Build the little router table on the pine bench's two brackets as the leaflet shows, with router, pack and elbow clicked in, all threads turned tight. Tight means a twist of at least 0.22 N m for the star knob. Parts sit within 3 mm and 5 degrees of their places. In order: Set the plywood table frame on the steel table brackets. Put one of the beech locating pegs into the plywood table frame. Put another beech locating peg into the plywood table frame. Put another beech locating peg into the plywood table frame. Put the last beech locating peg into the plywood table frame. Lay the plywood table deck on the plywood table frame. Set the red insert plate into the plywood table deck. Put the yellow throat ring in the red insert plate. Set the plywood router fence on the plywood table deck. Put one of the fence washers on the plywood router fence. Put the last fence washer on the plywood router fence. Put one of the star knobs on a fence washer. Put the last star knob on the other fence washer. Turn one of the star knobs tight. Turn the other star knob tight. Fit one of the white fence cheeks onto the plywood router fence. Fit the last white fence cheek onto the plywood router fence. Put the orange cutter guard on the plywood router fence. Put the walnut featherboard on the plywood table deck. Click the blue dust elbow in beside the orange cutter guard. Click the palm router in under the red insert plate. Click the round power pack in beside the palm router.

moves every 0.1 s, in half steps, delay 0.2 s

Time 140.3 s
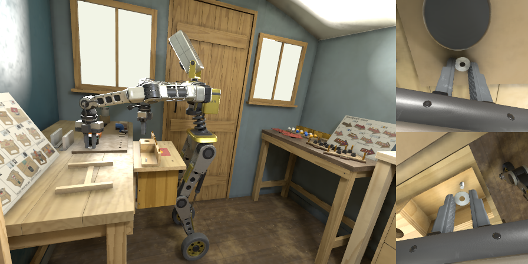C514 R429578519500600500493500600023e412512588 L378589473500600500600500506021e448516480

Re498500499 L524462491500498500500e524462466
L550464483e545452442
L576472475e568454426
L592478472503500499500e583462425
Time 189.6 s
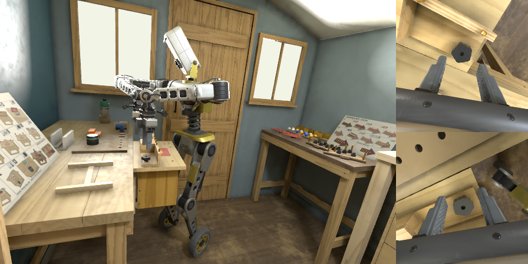C514 R415577520496600501482498598049e375510579 L452567450500600500552500415048e523500455

R394490527504468499496 L500490500
R397490530504468499500
R398490537504468499500
R399490542503468499500e496494556
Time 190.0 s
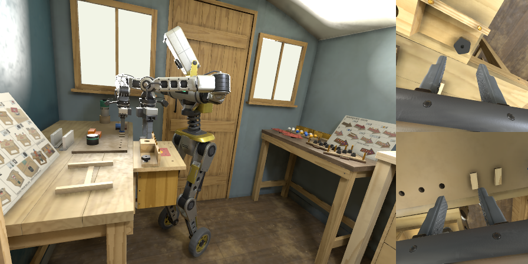C514 R392575525497600503459496591045e372509593 L452561450500600500552500415048e523499455

R402488545503470499500e498492554
R405488550503470499500e500494549
R405490554501468496500
R407488557501468496500
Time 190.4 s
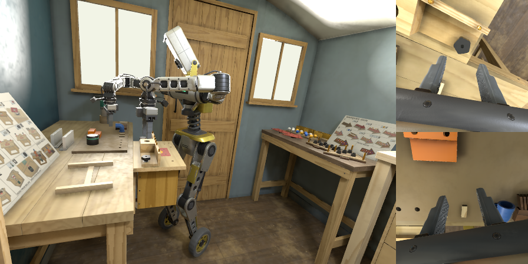C514 R370572535497600505439495579045e371508605 L452561450500600500552500415048e523499455

R410488560501468496500
R413488561499468497500
R414488566499468497500
R415488568499468497500
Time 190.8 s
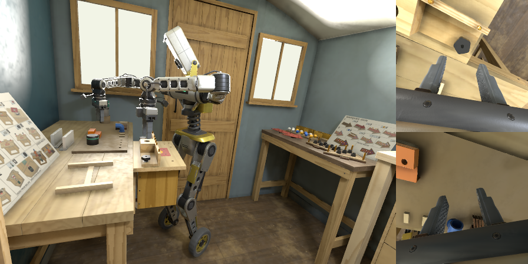C514 R350570547500600504422497563045e372509614 L452561450500600500552500415048e523499455

R416486566497466497500e507492523
R419484563496466499500
R421480558496466501500
R433482541497468503500
